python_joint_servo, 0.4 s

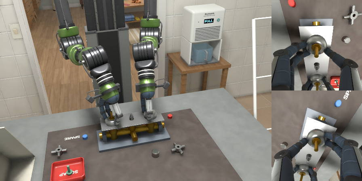R joints -15 11 97 7 -68 169, 575 -76 117, 1 0 -100, -90 -43 -1, 43, tips 0 -32 145, 12 29 147, -12 28 146. L joints -19 11 96 -9 -68 -167, 577 63 115, 0 0 -100, 99 -11 0, 37, tips 0 27 144, 12 -32 146, -12 -23 146. Torso joints 790. Base. Camera 1346 -131 693, -84 17 -51, 22 98 -4
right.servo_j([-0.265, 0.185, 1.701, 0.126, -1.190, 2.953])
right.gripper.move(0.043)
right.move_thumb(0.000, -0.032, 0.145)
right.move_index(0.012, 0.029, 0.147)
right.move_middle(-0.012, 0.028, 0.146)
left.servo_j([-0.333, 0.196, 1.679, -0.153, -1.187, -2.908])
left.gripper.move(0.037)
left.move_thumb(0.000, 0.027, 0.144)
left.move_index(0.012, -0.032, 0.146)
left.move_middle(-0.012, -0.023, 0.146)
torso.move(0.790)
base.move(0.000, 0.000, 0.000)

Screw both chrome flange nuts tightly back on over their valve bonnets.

right.servo_j([-0.267, 0.187, 1.697, 0.118, -1.193, 2.954])
right.gripper.move(0.053)
right.move_thumb(0.000, -0.037, 0.145)
right.move_index(0.012, 0.034, 0.147)
right.move_middle(-0.012, 0.032, 0.146)
left.servo_j([-0.316, 0.194, 1.682, -0.140, -1.185, -2.937])
left.gripper.move(0.022)
left.move_thumb(0.000, 0.011, 0.139)
left.move_index(0.012, -0.012, 0.142)
left.move_middle(-0.012, -0.011, 0.142)
base.move(0.000, 0.000, -0.001)
